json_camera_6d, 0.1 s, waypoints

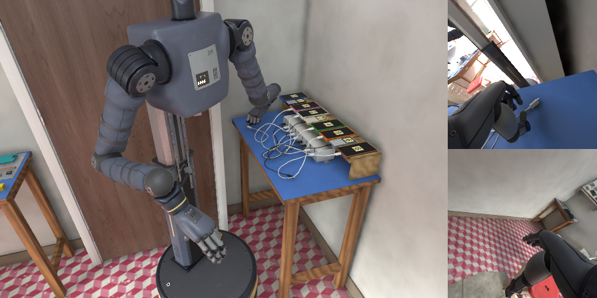R -53 261 821, 5 84 54, 87 23 -43, 96, tips 15 -12 123, 21 106 124, 4 106 125, -13 107 122, -28 104 102. L 165 -134 1677, -6 82 57, 80 -30 52, 6, tips 17 -32 106, 18 -63 108, 7 -43 74, -10 -41 66, -21 -39 60. Base. Camera 830, -5 -84 -54
{"right": {"position": [-0.053, 0.261, 0.821], "rotation": [0.482, -0.495, 0.723, 0.875, 0.225, -0.429], "gripper": 0.096, "thumb": [0.015, -0.012, 0.123], "index": [0.021, 0.106, 0.124], "middle": [0.004, 0.106, 0.125], "ring": [-0.013, 0.107, 0.122], "little": [-0.028, 0.104, 0.102]}, "left": {"position": [0.165, -0.134, 1.677], "rotation": [-0.593, -0.485, 0.642, 0.803, -0.297, 0.517], "gripper": 0.006, "thumb": [0.017, -0.032, 0.106], "index": [0.018, -0.063, 0.108], "middle": [0.007, -0.043, 0.074], "ring": [-0.010, -0.041, 0.066], "little": [-0.021, -0.039, 0.060]}, "base": [0.000, 0.000, 0.000]}

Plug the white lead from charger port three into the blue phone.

{"right": {"position": [-0.053, 0.261, 0.821], "rotation": [0.483, -0.496, 0.722, 0.874, 0.222, -0.432], "gripper": 0.096, "thumb": [0.015, -0.012, 0.123], "index": [0.021, 0.106, 0.124], "middle": [0.004, 0.106, 0.125], "ring": [-0.013, 0.107, 0.122], "little": [-0.028, 0.104, 0.102]}, "left": {"position": [0.163, -0.134, 1.684], "rotation": [-0.631, -0.450, 0.632, 0.775, -0.319, 0.546], "gripper": 0.001, "thumb": [0.018, -0.036, 0.106], "index": [0.018, -0.059, 0.107], "middle": [0.007, -0.044, 0.074], "ring": [-0.010, -0.041, 0.065], "little": [-0.021, -0.039, 0.059]}, "base": [0.000, 0.000, -0.001]}
